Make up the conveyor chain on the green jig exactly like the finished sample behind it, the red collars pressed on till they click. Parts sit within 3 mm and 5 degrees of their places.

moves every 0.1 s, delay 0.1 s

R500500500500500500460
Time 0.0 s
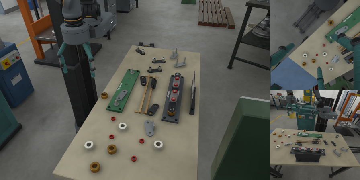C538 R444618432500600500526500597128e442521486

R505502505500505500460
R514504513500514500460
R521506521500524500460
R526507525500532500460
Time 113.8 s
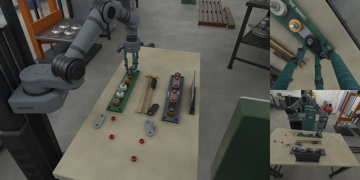C538 R496670515500600500403500526052e466569472

hold
R500500500500500500510
hold
hold
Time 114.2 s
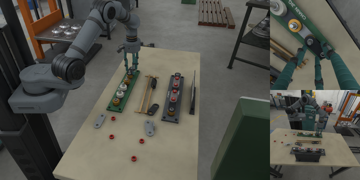C538 R496671515500600500403500526053e466569472

hold
R501498499
R504488497
R510479494500500502500
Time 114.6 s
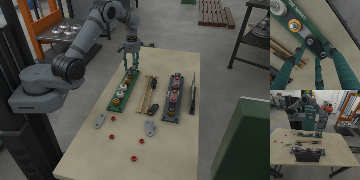C538 R496670515500600500403500526062e466569472

R522479487501499506500
R534485479502498510500
R542494473503498513500
R544500472504497515500
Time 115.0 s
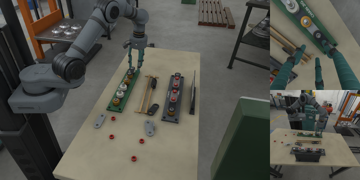C538 R505662510492600502403492524062e473568468

R540505475504497514500
R534509479503498511500
R528513483502499508500
R519519488
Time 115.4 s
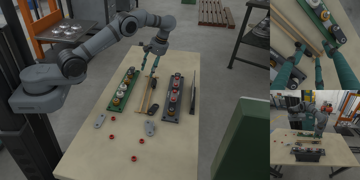C538 R522663498471596506406471520062e492583466

R511522494
R505514497
hold
hold
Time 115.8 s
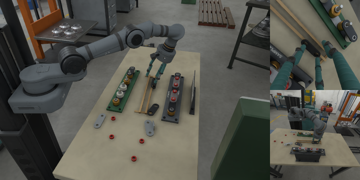C538 R528670495468595507407467519062e497595466

R500501501500500500495
R497508501
R495514500
R495515500
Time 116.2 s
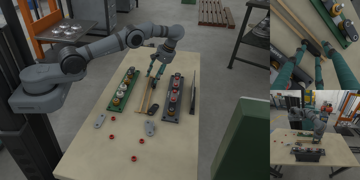C538 R527673495468595507407467519057e497594466

R496512500
R497508501
R499504500
R503503499
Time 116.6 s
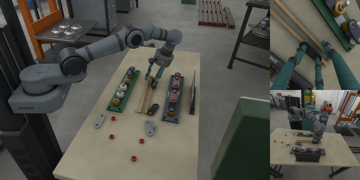C538 R526677495468595507407468519057e497594465

R506503498499500499500
R507503497499500498500
R507502496499500498500
R507503494500500498500
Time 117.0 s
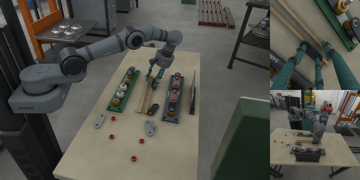C538 R527678494470595506407469519057e497596466

R507504494500500498500
R507504493500500497500
R507503492
R508502488499500498500
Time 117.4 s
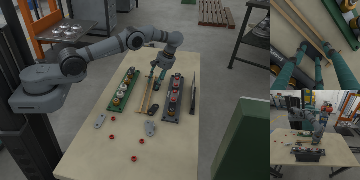C538 R530680492473596506406472520057e498596464

R509502485
R508501484
R507500485
R504500491
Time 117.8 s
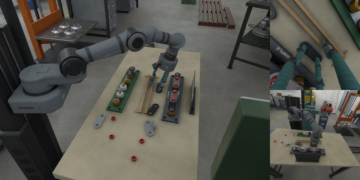C538 R534680486474597505405474520057e499596461

R501499498
R499494501
R501489500500500498500
R506489499498500492500e491481494
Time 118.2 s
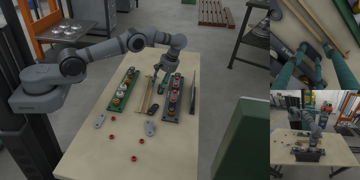C538 R535679484474597505405474520057e499596460

R510490498497500487500e485472493
R512490498497500484500e482469494
R511490498497500485500e482474494
R507494499498500491500
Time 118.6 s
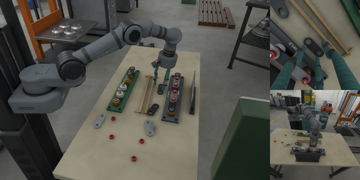C538 R539675483492600501402492520057e494585457

hold
hold
R500500501500500500500
hold
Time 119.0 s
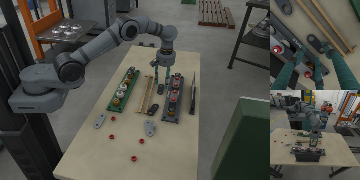C538 R540673483500600500402500521057e491581456

hold
R500501500500500500511
hold
hold
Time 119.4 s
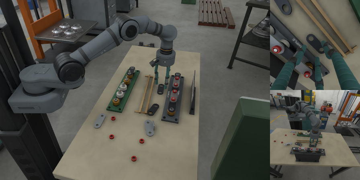C538 R540673483500600500402500521060e491581456

hold
R500501500
R500509500
R500517500
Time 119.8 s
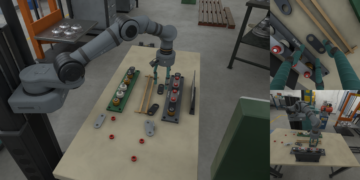C538 R540674483500600500402500521068e491581456

R500520500
R500517500
R499510500
hold
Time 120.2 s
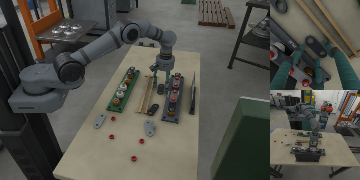C538 R540682483500600499402500521068e492585457

hold
hold
R500500500500500500476
hold
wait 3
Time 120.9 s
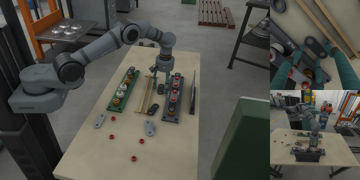C538 R540682483500600500402500521068e492585457

hold
hold
hold
hold
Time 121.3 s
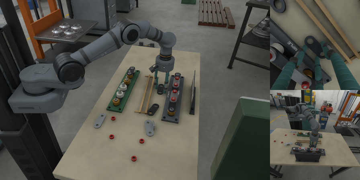C538 R540682483500600500402500521053e492585457

hold
hold
hold
R499493500
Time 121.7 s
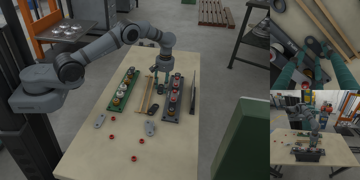C538 R540682483500600500402500521052e492585457

R496482500
R487472501
R475467501500501500500
R463468501
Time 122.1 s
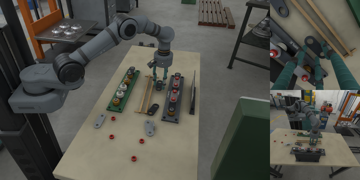C538 R536673483501600500402501521052e489580456

R452473501500501501500
R446481502500502501500
R443488502
R441494502499502502500e465480491
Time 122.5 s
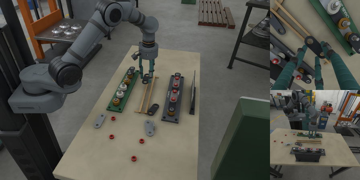C538 R515663484502600500403502523052e475564451

R441497502499502502500
R449500501
R461502501500501501500
R476502501
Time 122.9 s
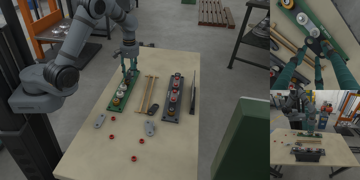C538 R490662485501600500403501525052e458555447

R490501500
hold
hold
hold
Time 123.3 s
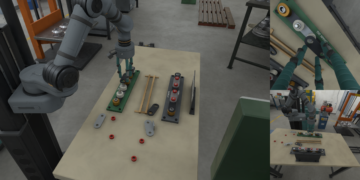C538 R487662485500600500403500526052e457554447

R500504500
R500509500500500501500
R500512500
R501512501
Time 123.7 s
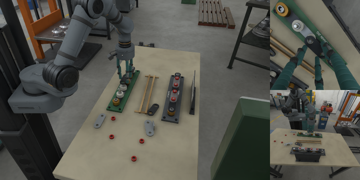C538 R487665485499600500403499526052e458555448

R500510500
R500508500
R500506500
R500505500
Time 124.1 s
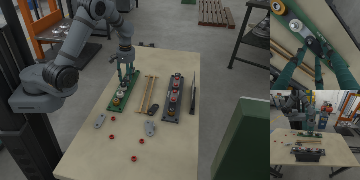C538 R488670485499600500403500526052e460557450

R500503500
hold
hold
R500500500500500500510
hold
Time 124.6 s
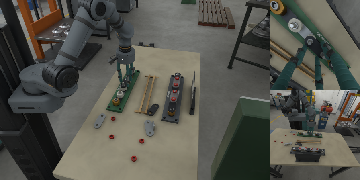C538 R488671485500600500403500526052e460558450

hold
hold
R501494499
R503482496500501500500
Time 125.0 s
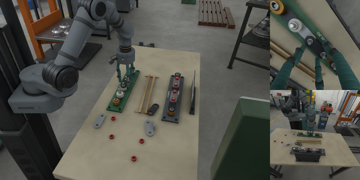C538 R488671485500600500403500526062e460558450

R510477487501502501500
R519482476501503503500
R528489464501505506500
R535496456502507508500
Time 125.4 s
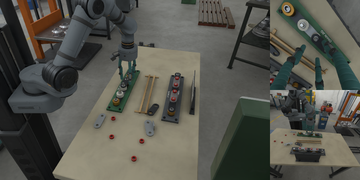C538 R492663479498600501404498528062e460555444

R538501453502509509500
R538504452501509509500
R537510454501509508500
R535519456501508508500
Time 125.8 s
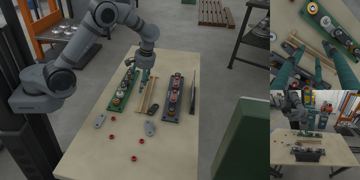C538 R508662459485599505410484539062e474559433

R530523462500506506500
R522522472500504504500
R513515484500502502500
R505507494499501500500
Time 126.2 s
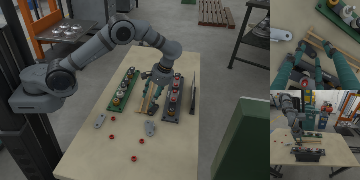C538 R521672441474596509416473548062e490573424

hold
hold
hold
R499508500500500499495
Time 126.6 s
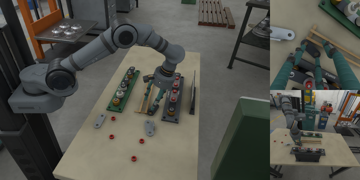C538 R522673441474596508417474548062e490573425

R496515500501500499500
R495516501
R497513501
R498508501
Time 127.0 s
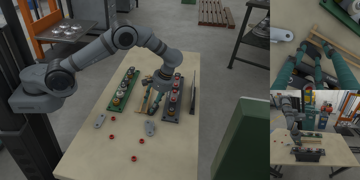C538 R521678441475596509416474548057e490575424

R500503501
R503501503500495499500
R505500507500490499500
R507501512501488499500
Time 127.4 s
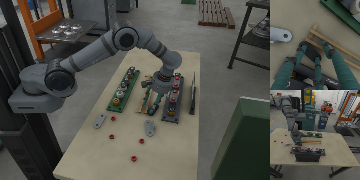C538 R521680442475597508415475546057e491576425

R508501516503487499500
R510502522503488499500
R511502529502490499500
R512501536501494499500
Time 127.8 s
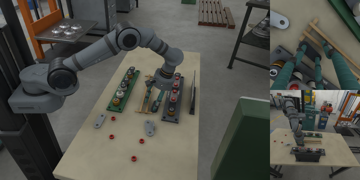C538 R525680450475597506407475527057e494581434

R510501537501498500500e507516524
R506500523e503512513
R502499506
R501494499
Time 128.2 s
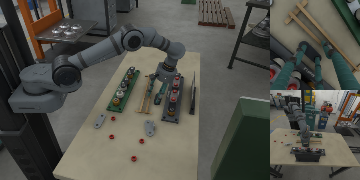C538 R528681462475597506406474523057e496585440

R501489499500500498500
R506488499498499492500
R510490497496499487500
R512490495496500484500
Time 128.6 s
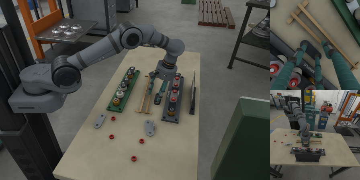C538 R530677462480598505405480523057e493581440

R511491496497501485500
R507494498498500491500
hold
hold
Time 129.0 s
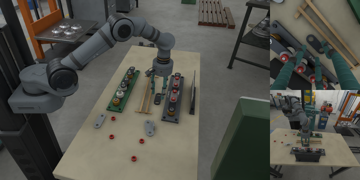C538 R534673460500600500403500523057e486573438

R500501500500500500500
hold
hold
R499509501500500500504
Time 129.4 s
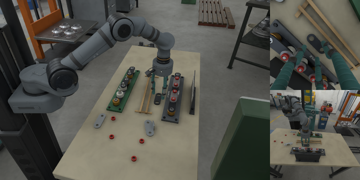C538 R534673460501600500403501523057e486573438

R499518501
R500520500500501500500
R500517500
R499510500
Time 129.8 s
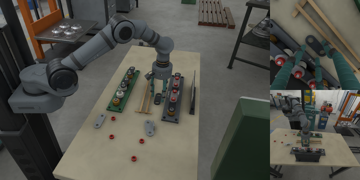C538 R534679461501600500403501524061e487576439

hold
hold
hold
R501500500500500501483
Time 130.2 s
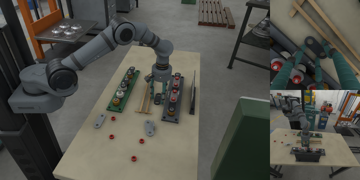C538 R534682461501600500403501524061e487578439

hold
R500500500
hold
hold
